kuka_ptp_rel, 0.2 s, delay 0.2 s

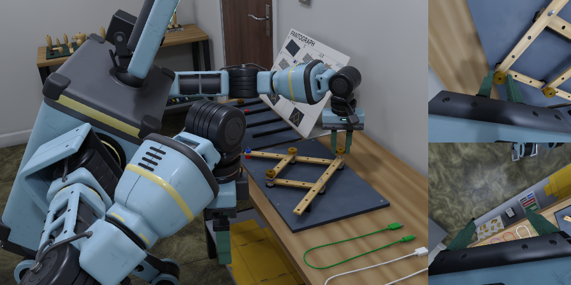R joints 145 81 -81 126 -67 113 -131, 349 -384 231, 0 -1 -100, 0 100 -1, 110. L joints 114 13 -69 50 71 -100 115, 672 155 72, 0 0 -100, -99 15 0, 27. Torso joints 345. Base. Camera 386 -995 744, -6 88 -48, 100 3 -8

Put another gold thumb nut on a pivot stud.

L: PTP_REL {A1 -0.40, A2 0.05, A3 -0.02, A4 0.14, A5 -0.19, A6 0.31, A7 0.06}
L: GRIP(0.1)
